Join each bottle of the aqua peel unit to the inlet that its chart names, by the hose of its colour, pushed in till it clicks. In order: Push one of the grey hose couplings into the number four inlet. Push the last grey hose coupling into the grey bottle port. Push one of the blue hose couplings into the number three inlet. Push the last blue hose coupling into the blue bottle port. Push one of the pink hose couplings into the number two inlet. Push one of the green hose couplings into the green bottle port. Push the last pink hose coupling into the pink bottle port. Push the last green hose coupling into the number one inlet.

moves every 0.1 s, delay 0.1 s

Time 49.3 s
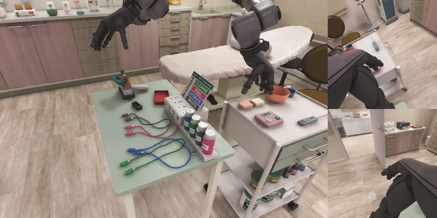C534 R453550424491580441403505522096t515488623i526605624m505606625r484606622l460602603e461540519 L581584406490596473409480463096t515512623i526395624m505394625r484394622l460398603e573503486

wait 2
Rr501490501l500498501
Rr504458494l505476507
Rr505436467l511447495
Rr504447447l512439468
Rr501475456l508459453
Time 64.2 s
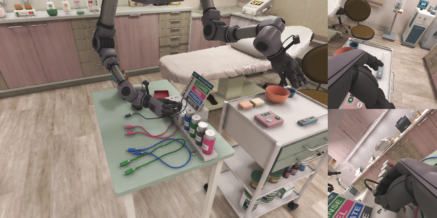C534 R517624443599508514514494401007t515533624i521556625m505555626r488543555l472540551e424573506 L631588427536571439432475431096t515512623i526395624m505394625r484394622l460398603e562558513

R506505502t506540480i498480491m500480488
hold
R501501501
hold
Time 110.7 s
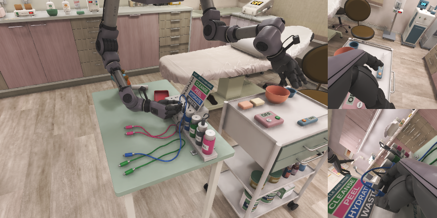C534 R517629454593500538538500407014t515532625i522562625m505559625r489540566l473538559e427574503 L631588427536571439432475431096t515512623i526395624m505394625r484394622l460398603e562558513

hold
Ri500495500m500501500
Ri499493499
Rt500507498i500495498m500498499
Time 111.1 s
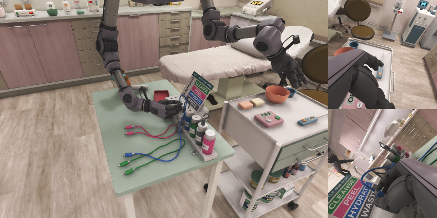C534 R517629454593500538538500407014t515530624i521558626m505560625r489540566l473538559e427574503 L631588427536571439432475431096t515512623i526395624m505394625r484394622l460398603e562558513

Rt502522493i499489496m500491496r500500498l500500498
Rt504535485i499483492m500485492r500500497
Rt505537482i498480491m500484492l500500497
Rt505537482i498479490r500500497
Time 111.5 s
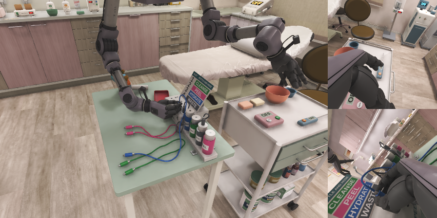C534 R517629454593500538538500407009t515533624i521557625m505557624r489540565l473538558e427574503 L631588427536571439432475431096t515512623i526395624m505394625r484394622l460398603e562558513

Rr500500497l500500498
Rt505536482m500484491l500500498
Rr500500497l500500498
hold
R500502501r500501497l500501498
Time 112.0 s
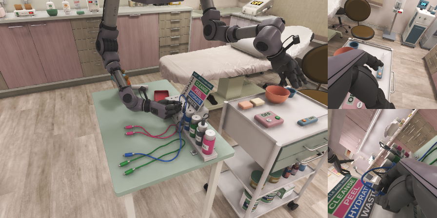C534 R517629454593500538538500407008t515534624i521557625m505557624r489540560l473538554e427574503 L631588427536571439432475431096t515512623i526395624m505394625r484394622l460398603e562558513

R500504502
R500506503
R499508504i498478490m500484492r500501498l500501498
R499509505
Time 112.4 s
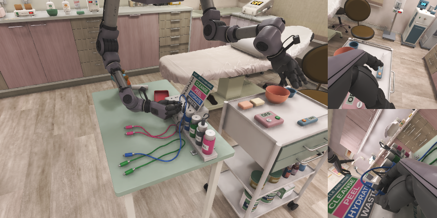C534 R517630454593500538538499407008t516534624i521557626m505557624r488541558l473539552e428575502 L631588426536571439432475431096t515512623i526395624m505394625r484394622l460398603e562558513

R499510505i498479491
hold
R499510506
hold
hold
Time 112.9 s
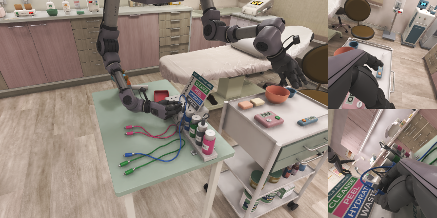C534 R517630454593499538537499407008t517534624i521558626m505557624r488542556l472540551e429575502 L631588426536571439432475431096t515512623i526395624m505394625r484394622l460398603e562558513

R499507505
R499504503
R500502502
R500500501501500501500
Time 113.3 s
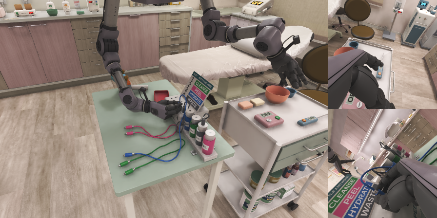C534 R517630454593500538538499407008t516534624i521558626m505557624r488542556l472540551e428575502 L631588426536571439432475431096t515512623i526395624m505394625r484394622l460398603e562558513

hold
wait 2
Rt502519493i499489496m500491496
R499502501t501500500i500499500m500499500
Rt500499500i500501500m500501500
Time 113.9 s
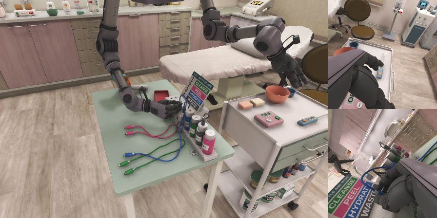C534 R517630454593500537537500407009t515534624i521558626m505558625r488542556l472540551e428575503 L631588427536571439432475431096t515512623i526395624m505394625r484394622l460398603e562558513

hold
R499501501t499500499i500501499m500501499
R498501500
R495499498t499496500i500505500m500504500r500500501
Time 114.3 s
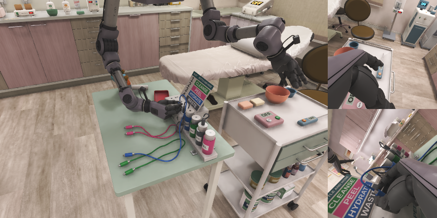C534 R516630454593500538538500407013t516532624i522560626m505560625r488542556l472540551e427574502 L631588427536571439432475431096t515512623i526395624m505394625r484394622l460398603e562558513

R491497496500500501500t500493500i501509499m500508500r500499505l500499504
R484494490498501506500t500495501i501507500r500498506
R477493484497501511500i500503500m500503501r500498506l500499505
R469493477495502518500r500499505l500499505
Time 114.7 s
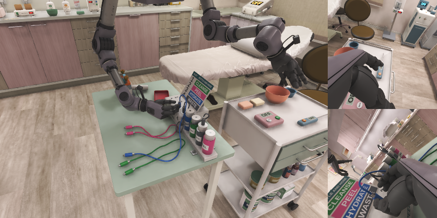C534 R511628451593506537537501407026t515526624i522568625m505567625r489541561l473539554e423573502 L631588427536571439432475431096t515512623i526395624m505394625r484394622l460398603e562558513

R465493471493503522500i500499500
R467494469493503523500t500501500
R470495468493503523500r500500501l500500501
R473496468493503522500r500500501
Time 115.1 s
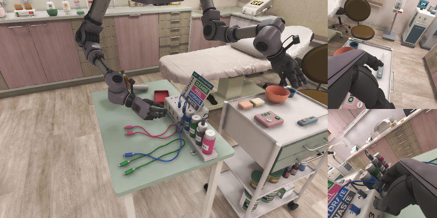C534 R496627439586539532533504406025t515527624i522567626m505566626r489540565l473538559e406564500 L631588427536571439432475431096t515512623i526395624m505394625r484394622l460398603e562558513

R473497467493503522500
R473500466493503523500
R473502464493504524500
R474504462493504524500
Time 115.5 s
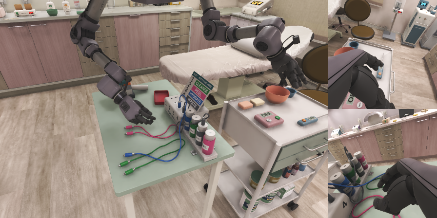C534 R483627424569569524529505404025t515527624i522567626m505566626r489540566l473538559e401561499 L631588427536571439432475431096t515512623i526395624m505394625r484394622l460398603e562558513

R473506460492504526500
R474509461492504526500
R475512462492503526500
R479515467493503526500
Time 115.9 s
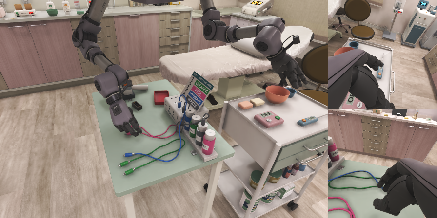C534 R471631407539591512522503403025t515527624i522567626m505566626r489540566l473538559e405564494 L631588427536571439432475431096t515512623i526395624m505394625r484394622l460398603e562558513

R484518474493504526500
R491518483493503523500
R497516492495502518500
R499512497497502513500
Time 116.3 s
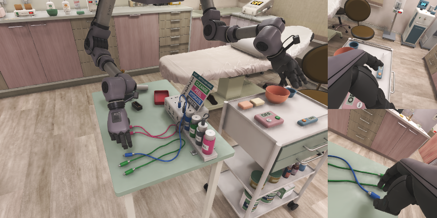C534 R463637396507600502518500402025t515527624i522567626m505566626r489540566l473538559e418571491 L631588427536571439432475431096t515512623i526395624m505394625r484394622l460398603e562558513

hold
hold
hold
hold
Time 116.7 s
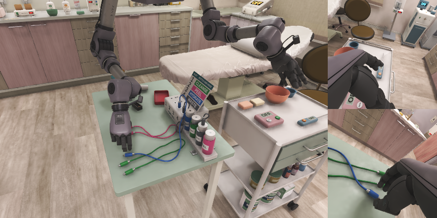C534 R463639396499600500516500401025t515527624i522567626m505566626r489540566l473538559e424573491 L631588427536571439432475431096t515512623i526395624m505394625r484394622l460398603e562558513

R502508496
R504516493500501501500
R504520493
R503520495
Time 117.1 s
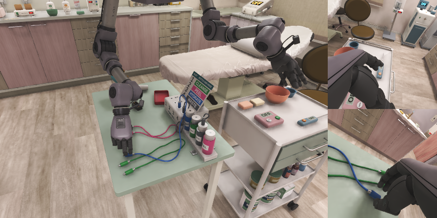C534 R464644394498600500515500401025t515527624i522567626m505566626r489540566l473538559e428574490 L631588427536571439432475431096t515512623i526395624m505394625r484394622l460398603e562558513

R501516497
R501510499
R501505500
R500505502500501499500m500502500
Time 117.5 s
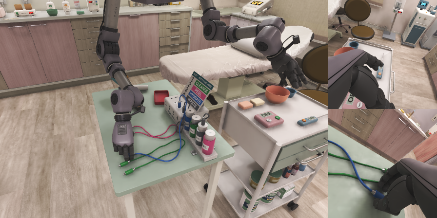C534 R465649392498600499515500401023t515527624i522567626m505564625r489540566l473538559e432575488 L631588427536571439432475431096t515512623i526395624m505394625r484394622l460398603e562558513

Rm500503501
Rm500504501
Rt500502500i500498500m500501501
R499503503t500505500i499494500m500497501
